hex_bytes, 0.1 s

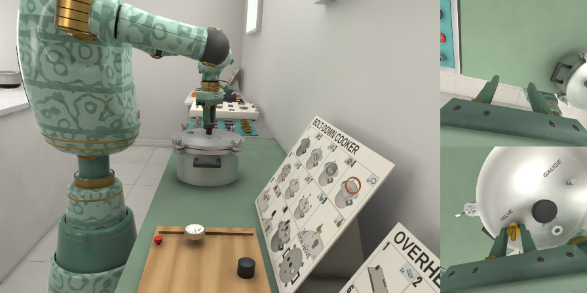R -29 253 1191, 0 100 0, -48 0 -88, 26. L -39 168 1453, 0 100 0, 2 0 -100, 60. Base. Camera 422, 1 27 96, 100 -4 0

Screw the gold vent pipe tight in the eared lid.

800800800800800800FFF80080080080080080073E800800800
